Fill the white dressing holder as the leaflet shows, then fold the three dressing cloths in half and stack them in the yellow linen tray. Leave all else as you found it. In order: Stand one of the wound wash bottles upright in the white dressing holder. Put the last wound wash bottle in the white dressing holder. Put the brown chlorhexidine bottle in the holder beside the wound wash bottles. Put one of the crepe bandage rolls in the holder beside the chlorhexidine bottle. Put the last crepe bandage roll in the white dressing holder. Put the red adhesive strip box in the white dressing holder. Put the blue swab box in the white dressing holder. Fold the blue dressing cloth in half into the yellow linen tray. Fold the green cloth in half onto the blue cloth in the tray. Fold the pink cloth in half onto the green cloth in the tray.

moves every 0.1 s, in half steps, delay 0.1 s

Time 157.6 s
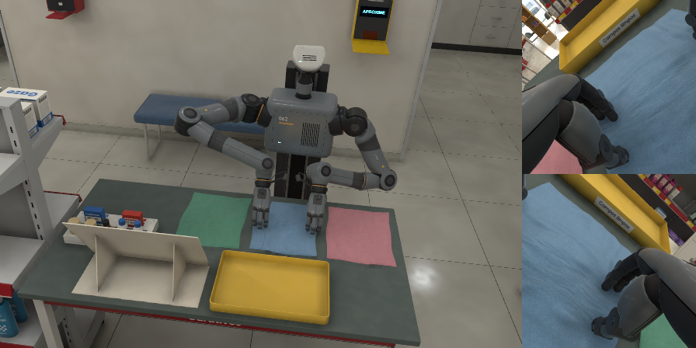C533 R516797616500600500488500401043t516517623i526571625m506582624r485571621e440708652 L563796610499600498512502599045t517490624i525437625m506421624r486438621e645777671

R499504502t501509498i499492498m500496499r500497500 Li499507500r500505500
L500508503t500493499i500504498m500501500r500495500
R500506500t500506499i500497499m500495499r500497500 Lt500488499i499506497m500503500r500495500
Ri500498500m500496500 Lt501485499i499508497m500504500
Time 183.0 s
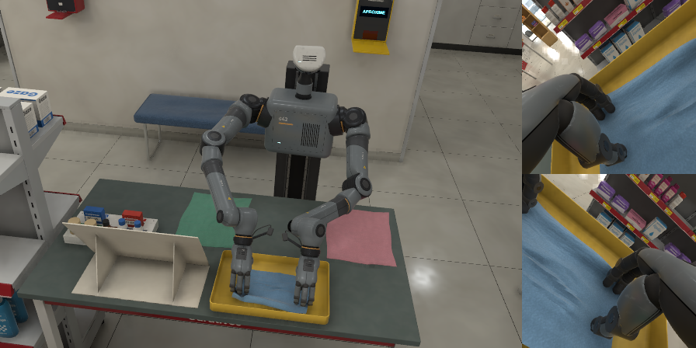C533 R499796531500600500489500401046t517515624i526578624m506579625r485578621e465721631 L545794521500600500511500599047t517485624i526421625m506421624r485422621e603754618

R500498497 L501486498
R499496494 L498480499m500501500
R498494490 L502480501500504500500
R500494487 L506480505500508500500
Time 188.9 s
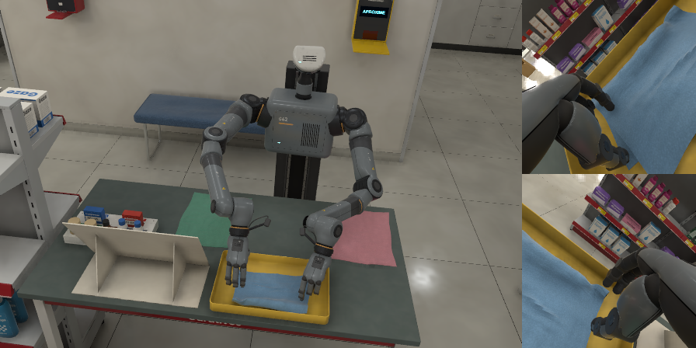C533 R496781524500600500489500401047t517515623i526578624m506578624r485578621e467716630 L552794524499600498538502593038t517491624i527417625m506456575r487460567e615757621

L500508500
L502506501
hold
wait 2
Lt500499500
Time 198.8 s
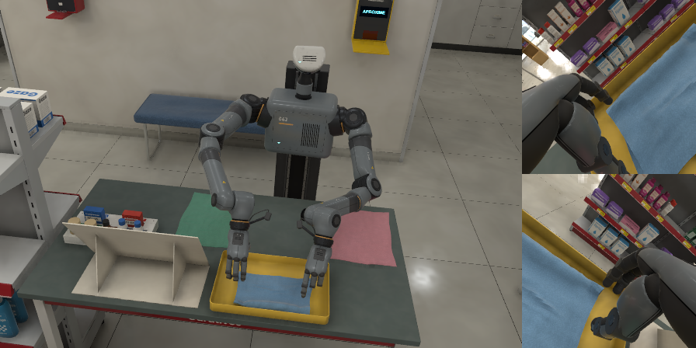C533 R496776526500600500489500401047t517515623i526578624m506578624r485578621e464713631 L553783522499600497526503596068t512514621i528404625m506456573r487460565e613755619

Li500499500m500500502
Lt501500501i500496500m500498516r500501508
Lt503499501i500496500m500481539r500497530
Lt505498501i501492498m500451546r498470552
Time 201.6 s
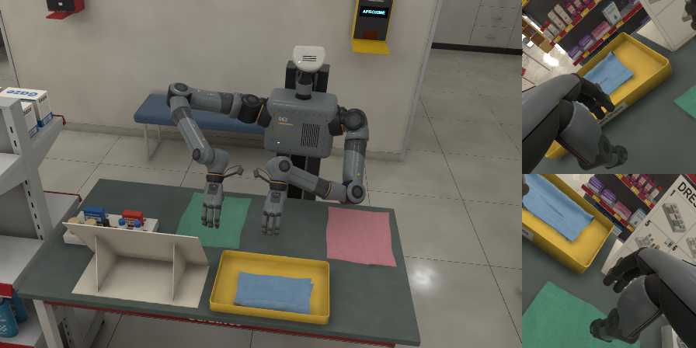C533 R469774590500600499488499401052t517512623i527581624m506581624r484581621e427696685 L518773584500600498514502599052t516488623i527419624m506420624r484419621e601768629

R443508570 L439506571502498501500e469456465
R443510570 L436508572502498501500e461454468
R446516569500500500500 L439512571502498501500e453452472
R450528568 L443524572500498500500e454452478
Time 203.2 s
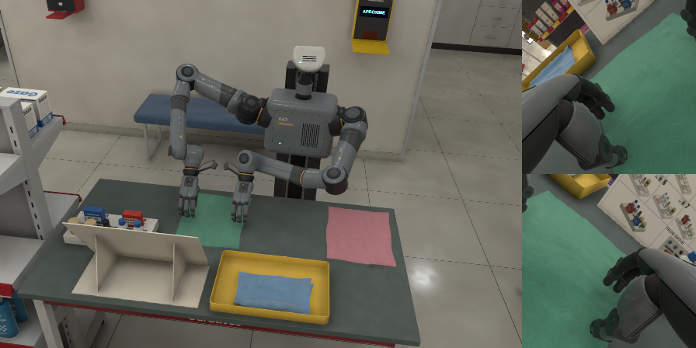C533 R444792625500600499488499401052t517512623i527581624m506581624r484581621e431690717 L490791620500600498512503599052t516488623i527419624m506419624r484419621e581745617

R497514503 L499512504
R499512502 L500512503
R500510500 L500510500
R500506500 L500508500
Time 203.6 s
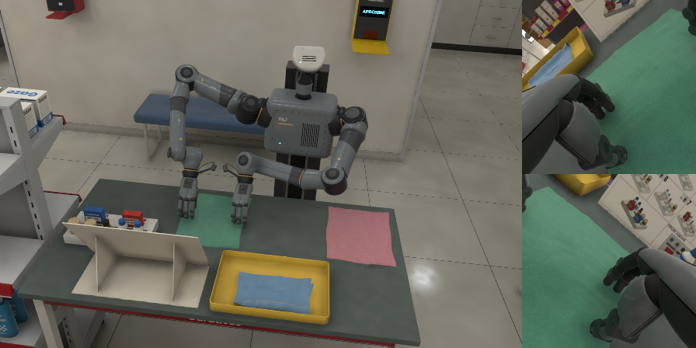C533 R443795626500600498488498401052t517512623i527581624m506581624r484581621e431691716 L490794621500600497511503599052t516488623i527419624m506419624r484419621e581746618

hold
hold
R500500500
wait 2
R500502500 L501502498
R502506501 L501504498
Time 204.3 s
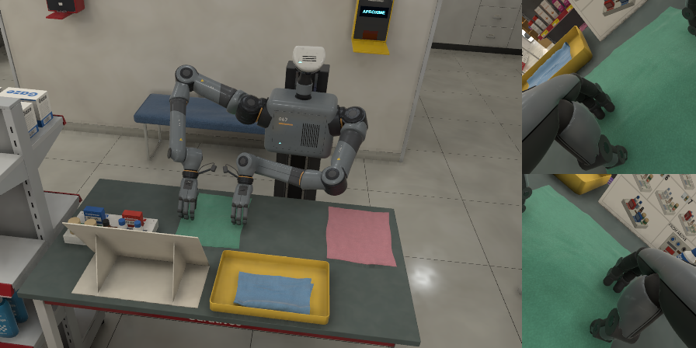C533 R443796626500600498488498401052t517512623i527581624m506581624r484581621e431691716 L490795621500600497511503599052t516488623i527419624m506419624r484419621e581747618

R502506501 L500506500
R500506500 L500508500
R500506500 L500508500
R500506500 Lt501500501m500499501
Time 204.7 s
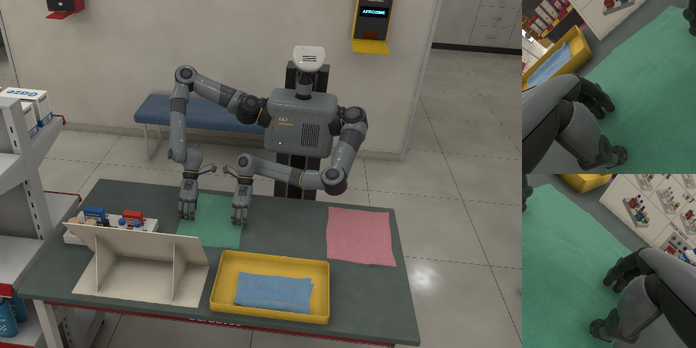C533 R443797626500600498488498401052t517512623i527581624m506581624r484581621e430691715 L490795621500600497511503599052t516488623i527419624m506420624r484419621e581747619

R500508500 L500508500
hold
R497506500
Rm500500501 L500508500
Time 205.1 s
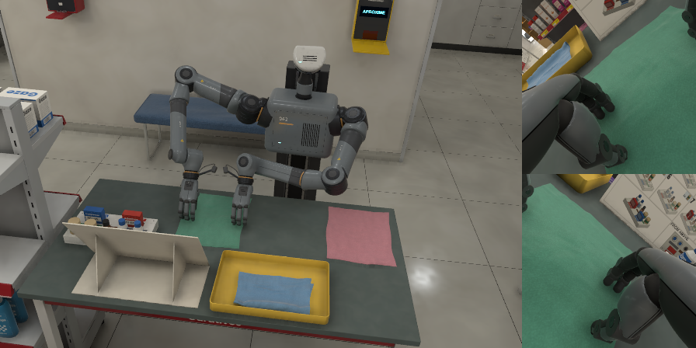C533 R444797626500600499488499401052t516512623i527581624m506581624r484581621e430691715 L490795621500600497511503599051t516487624i527419624m506419624r484419621e581747619

hold
R497504500t502501501 Lm500499501
L500506500t501501500
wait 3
R499504502500500500500
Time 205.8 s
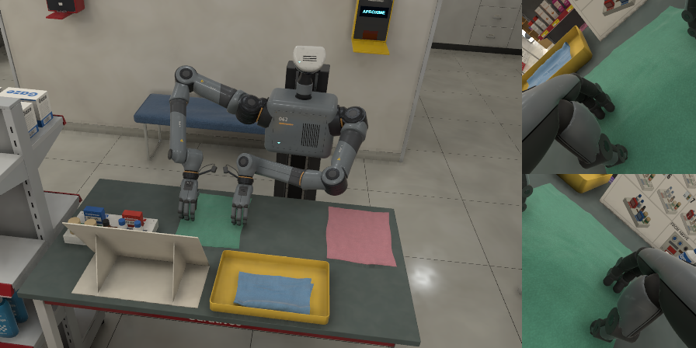C533 R444797626500600499488499401052t516512624i527581624m506581625r484581621e430691715 L490795621500600497511503599051t517487624i527419624m506419625r484419621e581747618

L500508500500500500500m500498500
R497504500501500498500
Lt502501500
Lt502502500
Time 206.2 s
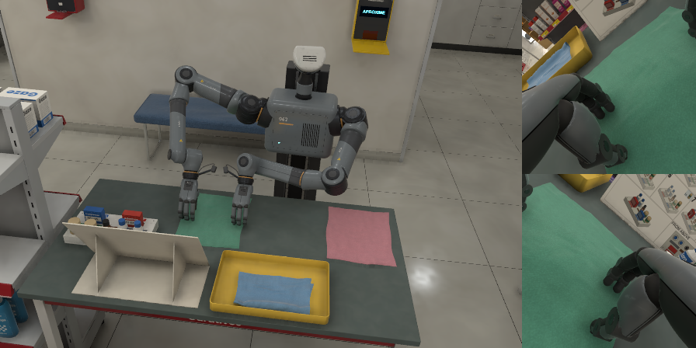C533 R444797626500600500488500401052t517513624i527581624m506581625r484581621e430691715 L490795621499600497512503599051t517487624i527419624m506419625r484419621e581747618

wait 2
R500506500t500504500i500495501m500495500r500495500 Lt501496500i500505500m500504500r500505500
Ri500495500 Lt500495500m500505500
Ri500495500m500495500r500495500 Lr500505500
Ri499494500m500495500r500495500 Li500504500m500505500r500505500
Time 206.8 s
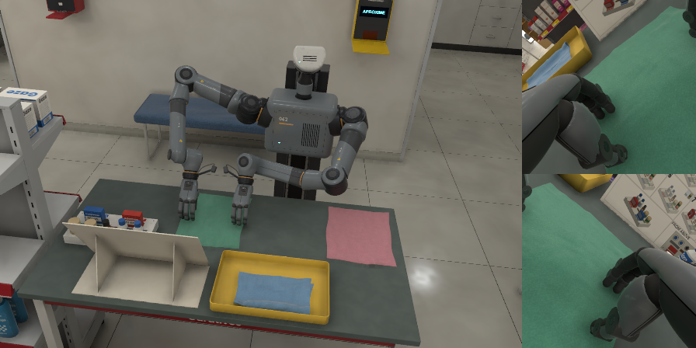C533 R444797626500600500488500401049t516513624i526578625m506580625r485578621e430691714 L490795621499600497512503599049t517487624i526423624m506420624r485423621e581747618

Rt500505500m500494500r500495500 Lt500495500i500504500m500505500r500505500
Ri499495500r500495500 Lt500499500i500504500m500505500r500506500
Ri499494500m500499500r500495500 Li500504500m500501500r500506500
R499504502t501506499i499494499m500500499r500495500 L500506500i500504501r501506500
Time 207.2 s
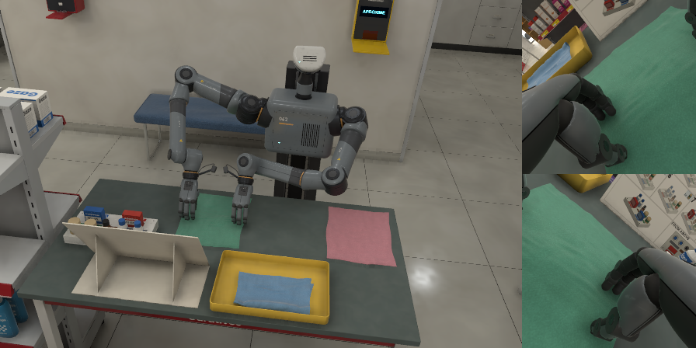C533 R444797626500600499488499401045t516513624i526571625m506577625r485571621e430691715 L490795621499600497512503599045t516487624i526428624m506422625r485430621e581747618

Ri499494499r500495500 L500506500500500500500r501506500
R498506499t500507500i499495500r500495500 Li500504500r501506500
Rt500502500r500495500 L500508500t501499500i499507500r501506500
Ri500496500r500495500 Lr501506500
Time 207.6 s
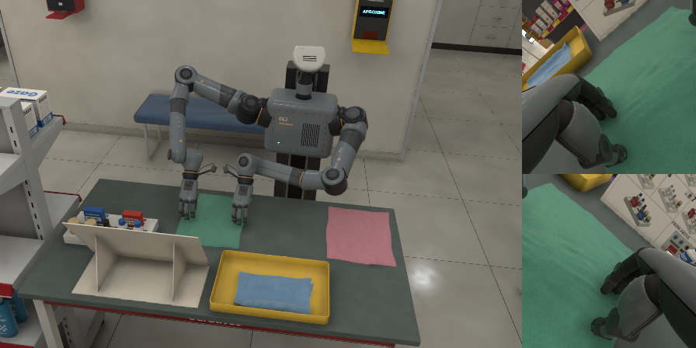C533 R444797626501600500488500401040t516515624i525564624m506578624r486566621e430691715 L490795621499600497511503599044t516486624i526431625m506422625r486436621e581747618

Ri499494500r500495500 Li499506500r501506500
Rr500495500 L500508500i499508499r501506500
Ri499494500r500495500 Lt501491499i499507498m500502499r499494500
Ri499492499m500501500r500495500 Lt501478497i499513496m500506499
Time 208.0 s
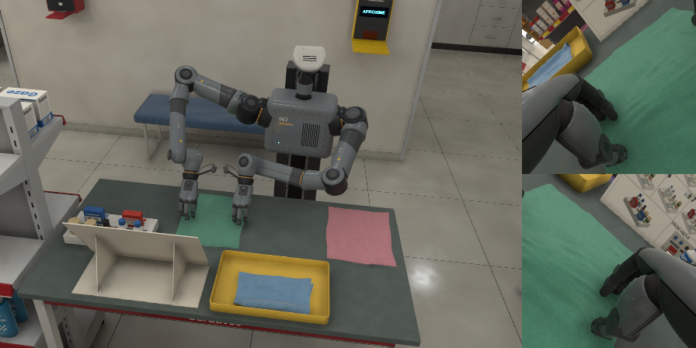C533 R444797625501600499488499401038t516515624i525561625m506578624r486560621e430692714 L490795620499600496511504599041t517486624i525435626m506423625r487444621e581747618

Rt501515498i499492497m500497500r500504500 Lt502468492i498520493m500510498r499494499
Rt502527494i499485494m500492499r500505500 Lt503468491i498519493m500510498r500500499
Rt503535489i498481491m500489497r500504500 Lt503477492i499513495m500510498r500504500
Ri499486494m500490498r500499500 Li499511496m500509499r500505500
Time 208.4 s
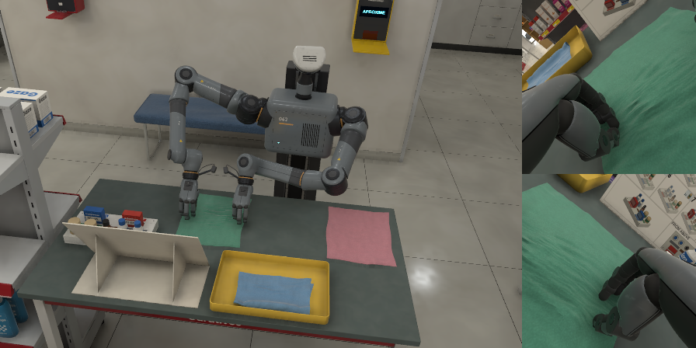C533 R444797626501600500488500401022t517525623i524551623m506575624r486560621e430692715 L490796621499600497511503599004t518461619i524451621m506430623r486437621e581747619

R500500500t502517494i499489496m500491499r500496500 L500500500t499512505i501494503m500498502r500501500
Rt503516494i499487495r500496500 Lt500507505i500497503m500501503r500505500
Rt504517493i499485494m500494499r500495500 Lt500504504i500499502m500501502
Rt504519492i499483493m500495499r500495500 Lt500498501i500502501m500503501r500505500
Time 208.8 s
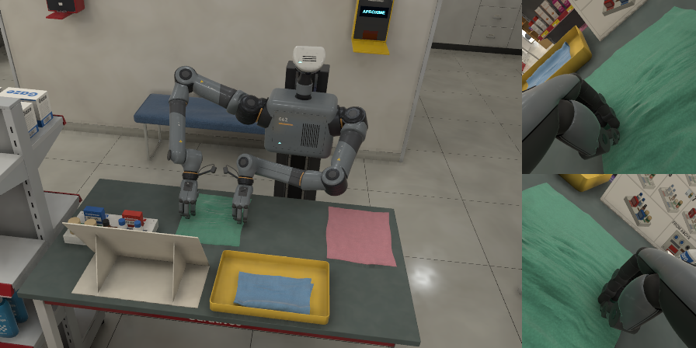C533 R444797626501600500488500401000t516540620i524548623m506564622r486558621e430692714 L490795621499600497512503599007t517464622i524448624m506435624r486441621e581747618

Rt504520492i499482492m500495499r500495500 Lt500496500i500504499m500505500r500505500
Rt505521491m500496499r500496500 Lt500495500i500504499m500505500r500505500
R500502500m500497500r500496500 Lm500501500r500505500
R500504500t506521491m500497500r500496500 Lt500494500r500504500
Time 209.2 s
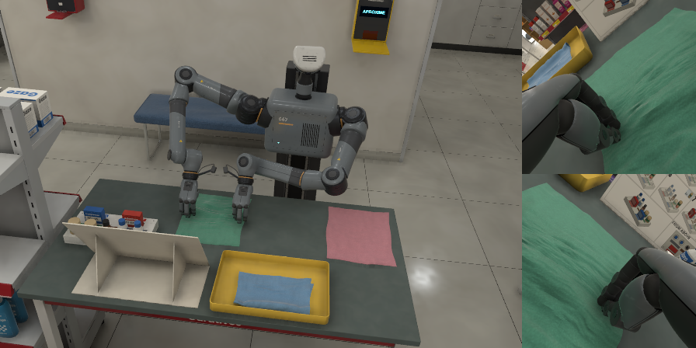C533 R444797626501600500488500401000t514542620i523546623m506558621r487552621e430692714 L490795620499600497511503599003t517463624i524450624m506437625r487448621e581747618

R500506500m500497500 Lt500493499r500503500
Rt506521491 L500508500t500493499
R500506500t507521490r500499500 Lt501491498m500503499r500498500
Rt507521490m500498499 Lt502480492i499510496m500507497
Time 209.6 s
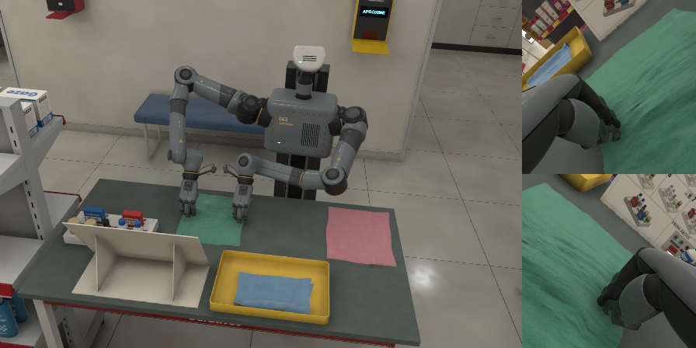C533 R444797626501600499488499401000t513543620i523546623m506556621r487548621e430692714 L490795621499600497512503599002t516461625i524450625m506436625r487452621e581747618

R500508500 Lt504469485i499517492m500510496
R498502499500500500500 L498500499500500500500t505467483i498519491m500510496
R500500500m500497499
L500500500t508475487
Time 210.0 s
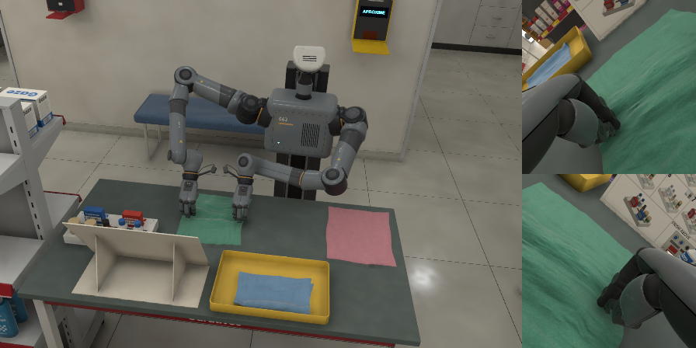C533 R443797625501600499488499401000t512545619i523544623m506556622r487548621e430692714 L490795621499600497512503599000t513451621i524450624m506442623r487450621e581747619

hold
Lt508477487
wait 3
R500498500 L500498500
R500494500 L500494500
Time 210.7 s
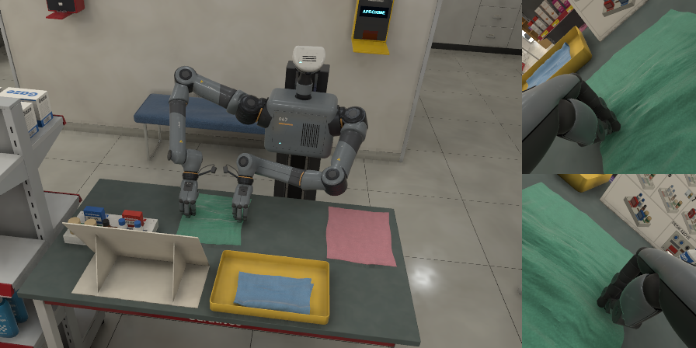C533 R444797625501600499488499401000t512546619i523544623m506556622r487548621e430692714 L490795621499600497512503599000t513449620i523453624m506441623r487450621e581747619

R500490500 L500488500t508478488
R500486500 L500486500m500507497
R500488500 L500488500
R500492500i499487493r500502500 L500492500
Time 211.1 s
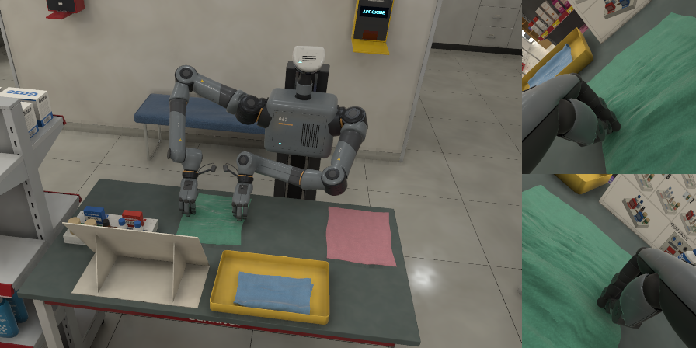C533 R443795625501600499488499401000t512546619i523544623m506556622r487548621e431691715 L490793621499600497512503599000t513449620i523453624m506441624r487450621e581747618

R500496500t506512495i500494496m500499500r500504500 L500496500
Rt505505498i500498498m500501501 Li499514492r500499500
Rt504497501i500502501m500503502
Rt503491503i500505502m500504502 Lt507484492i499510495m500505498
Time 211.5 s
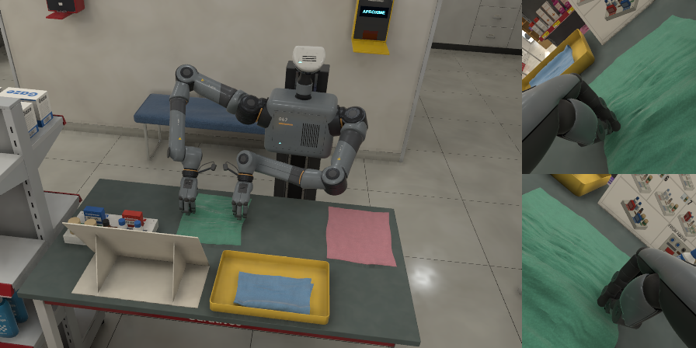C533 R443794625501600499488499401000t512546619i523546623m506557622r487551621e431691716 L490792621499600497512503599000t513449620i523453624m506441624r487450621e581746618

Rt502488503i501514502m500502501r499508500 Lt505489494i499507497m500503499r500499500
Rt501484502i502518502m500506500r499511500 Lt503502499i500495501m500494501r499490502
R499498502t501483501i502520501m500511500r499514500 Lt498529503i503472504m500480502r498473502
Rt501482501i502520500m500515501r499515500 L499500502t496546503i504461503m500474502r497464500
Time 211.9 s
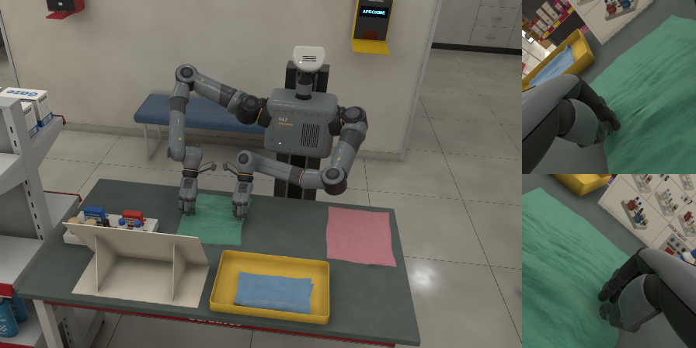C533 R443794625501600499488499401009t514534622i524557625m506561624r486558621e431691716 L490792621499600497512503599000t513450620i524451624m506439624r487446622e581746618

R497498503t501482501i502519500m500517501r499516500 Lt500544502i504462500m500474500r498473499
Rt501482500i502518499m500517500r498519500 L500500503t504527499m500484499
R499498504t501483500i502517499m500517500r499516501 L500500503r499493498
R499498504i501511499r499515500 L497500503t504504500
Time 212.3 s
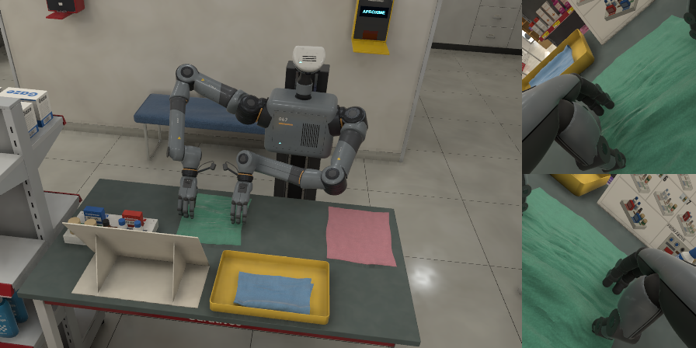C533 R443794626501600499488499401053t515512623i527582626m506581625r485578621e431690717 L489792621499600497512503599069t512496623i527410626m506409625r484412622e580746618

R497498503t501494501i500505500
R497500503502500501500i500501500 L499498502
R497500503 L499500502498500499500
R499498502 L499500502
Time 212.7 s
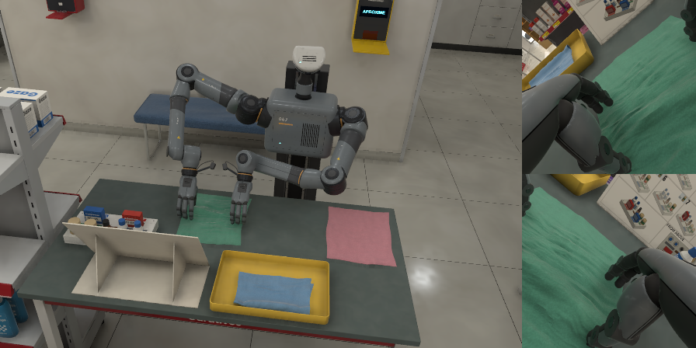C533 R442794627500600500488500401075t516501624i528592625m506592625r483592621e432690717 L489792622499600497512503599076t516500623i528407625m506407625r483408621e580746619

R499498502 L499500502
hold
hold
hold
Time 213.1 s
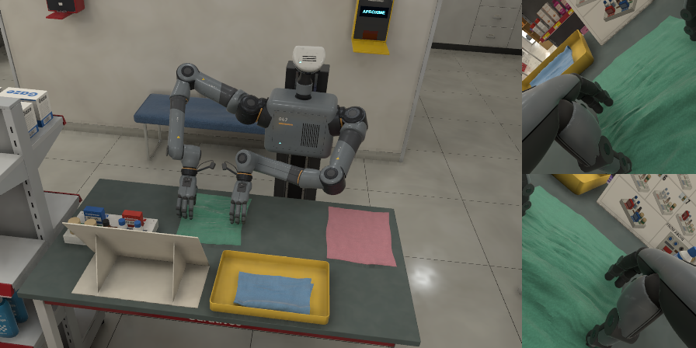C533 R442793627500600500488500401075t516501624i528592625m506592625r483592621e432690718 L489792622500600496512504599076t516500623i528407625m506407625r483408621e579746619

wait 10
R502504501 L502504501
R502508501 L500508503
R502510501 L500508500
R500510500 L500508500
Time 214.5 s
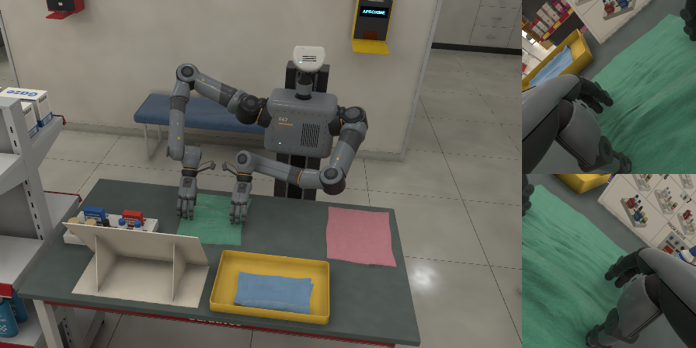C533 R442795627500600500488500401075t517501624i528592625m506592625r483592621e431690717 L489793622500600496512504599076t516500623i528407625m506407625r483408621e579747619

R500508500 L500508500
R500506500 L500506500
hold
hold
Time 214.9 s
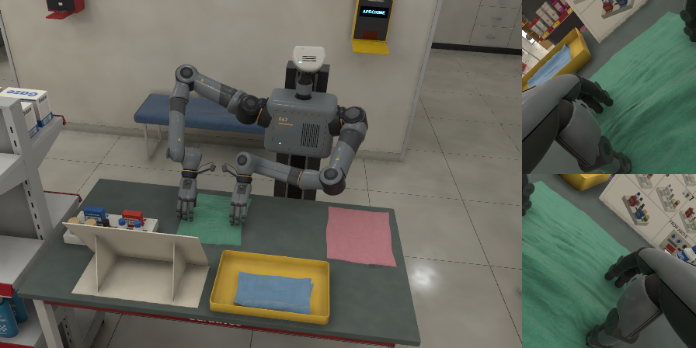C533 R442796627500600500488500401075t517501624i528592625m506592625r483592621e431691716 L489795622500600496512504599076t516500623i528407625m506407625r483408621e579747619

hold
L502502501
R502502501 L502504501
R502506501 L500506500
R500506500 L501506498
R500506500m500499500r500499500 L500506500
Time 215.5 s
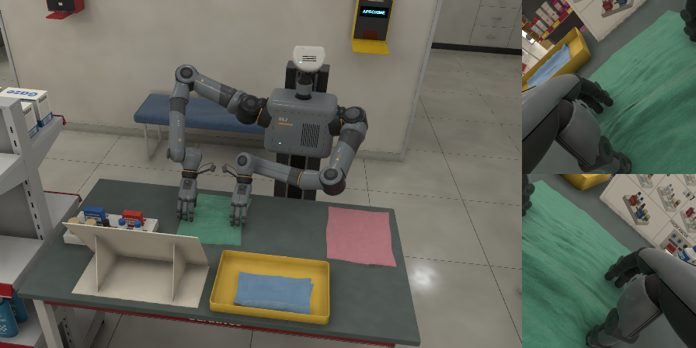C533 R442797627500600500488500401075t517501624i528592625m506592625r483592621e431691716 L489795622500600496512504599076t516500623i528407625m506407625r483408621e579748619

R500506500500500500500t501510501i500495501m500497500r500495500 L500508500
Rt501519501i499490501m500494500 Lt501499501
Rt501523500i499489500m500493500
hold
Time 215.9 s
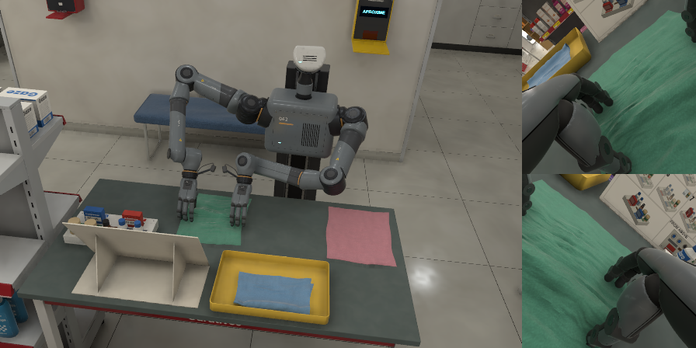C533 R443797627500600499488499401071t516502624i527588626m506591625r484589621e431691716 L489795622499600496512504599076t516499623i528407625m506407625r483408621e579748619

Rt502516499r500497500 Lm500501500
Rt502511499m500497500r501494500 Lt501496500i500502500m500502500r500504500
Rt502507499m500497500r501493500 Lt501488501i500506501m500504500
R495504496t501505499m500496499r501493500 Lt501479500i499510501m500507500
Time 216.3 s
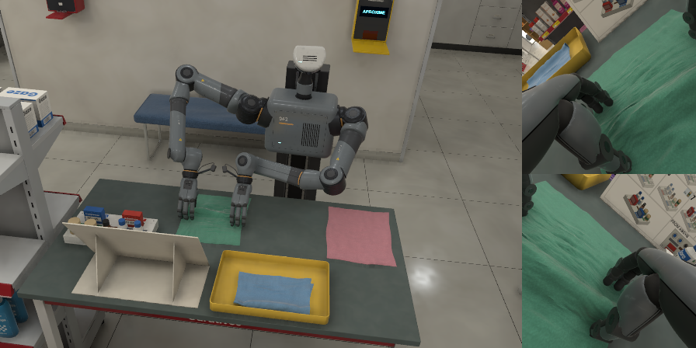C533 R443797628500600500488500401057t516510624i527582625m506586625r484585621e431691716 L489795622500600496512504599075t516499624i528408625m506407625r483409621e579748619

Rm500496500r500495500 Lr500502500
Rt501503500i500499500m500496500r500495500 L501508496500500500500t501484500m500505500
Rm500497500 L501508496t501491499i500502499m500503500r500504500
Rr500497500 Lt501495499i500501499r500504500
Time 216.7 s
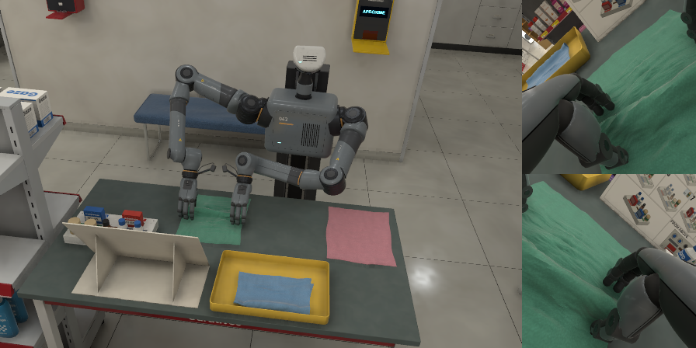C533 R443797628500600500488500401053t517512624i527581625m506581624r485578621e431691716 L489795623499600497512503599059t516489624i527416626m506412625r484412621e580748619

Rt500502500 Lt501497499m500503500r500505500
Li500501500m500504500r501506500
Lt501497500m500504500
Lt501498500
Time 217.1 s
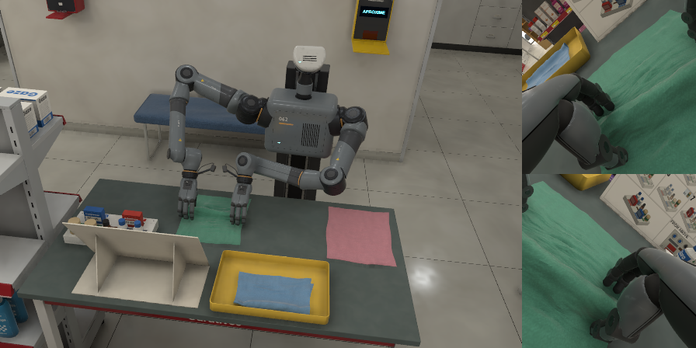C533 R443797627500600500488500401052t517511624i527580625m506580624r485575621e431691716 L489795622499600497512503599058t516490624i527417625m506413624r484418621e580748619

Rt501505499i500498499m500498500 Lt501494500i500502500m500505500
Rt501510499i500496499m500497500 Lt501490500i500504500m500505500r500501500
R498504499t501512499i500495499m500497500r500499500 Lm500505500
R498504499i500495500m500497500r500498500 Lt501489499i500504499m500505499r500502500
Rt501511499i500495500m500497500r500497500 Lt501489499i500504499m500506499r500503500
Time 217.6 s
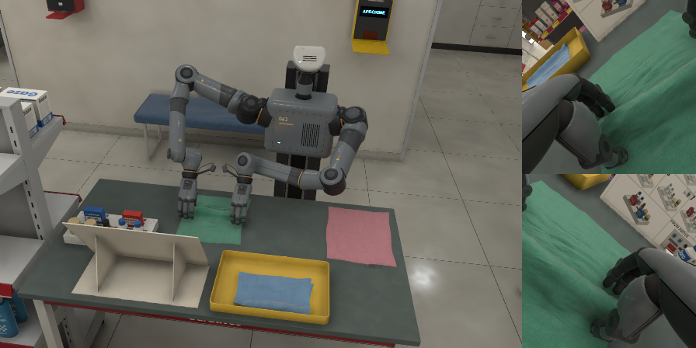C533 R443797628500600500488500401047t517514623i526577624m506577624r485575621e431691716 L489795622499600497512503599054t516488624i527420625m506416625r485421621e580748619

R498506496t501510499i500496500m500496500r500497500 Lt501489499m500505500r500503500
Rt501510499i500496500m500496500r500497500 Lt501489499i500503500m500505500r500504500
Rr500497500 Lt501490499i500503500m500504500
R497504497t501509499i500497499m500496499r500497500 Lt501491499i500504500m500505500r500504500
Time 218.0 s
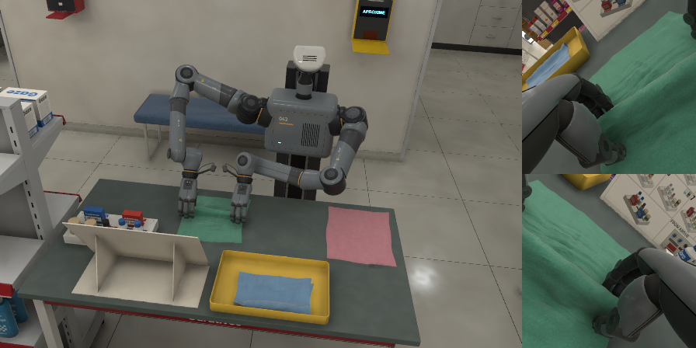C533 R443797628500600500488500401037t517519623i526571624m506574624r485571621e431691715 L489795623499600497512503599044t516483623i526424624m506421624r485425621e580748619

Rt501509499m500496499r500497500 Lt501492499m500505500r500503500
Rt500508500i500497500m500496500 Lt501492499i500503500m500505500r500503500
Rt500508499r500498500 Lt500493500i500503500m500505500r500503500
R497506497i500498500m500498500r500498500 L500508500t500495500i500503500m500505500r500503500
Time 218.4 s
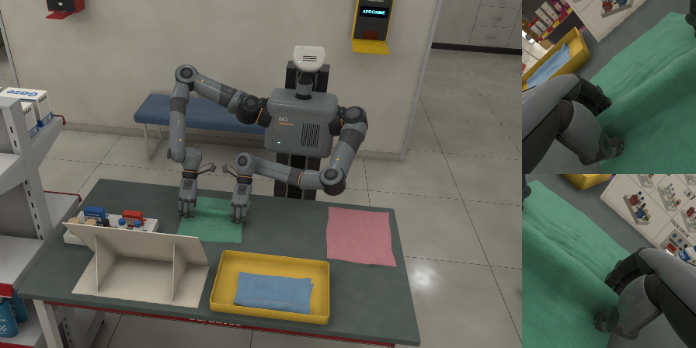C533 R443797628500600500488500401030t517523623i525568623m506570624r486568621e431691716 L489795622499600496512504599033t517475623i526428624m506424624r485429621e580748619

R497506497t501509499i500497500m500497500r500497500 L500508500t500496499i500504499m500506499r500503500
R497504497 Lt500495499i500504499m500507499r500503500
Rt501509499m500497500r500498500 Lm500507499r500503500
Rt501510498i500498499m500497499r500497500
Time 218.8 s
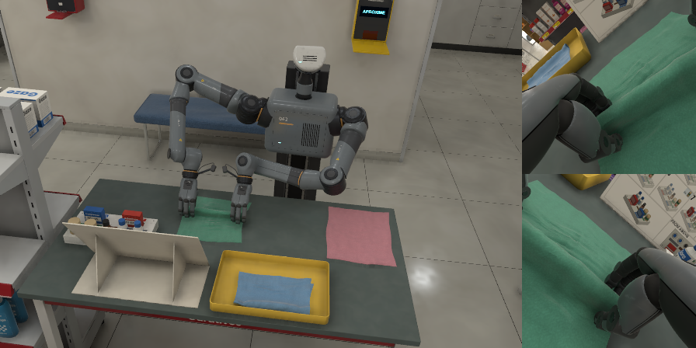C533 R443797628500600500488500401025t517524623i525565624m506567624r486565621e431691716 L489795622499600496512504599025t517471622i525432624m506426624r486432621e580748619

Rt501510498i500497500m500497500 Lm500506500
Rr500498500 Lt500498500m500506500r500501500
Rt501507499i500498500r500498500 Li500501500
Rt500506499i500498500m500498500r500498500 Lt500498499i500502500m500506499r500502500
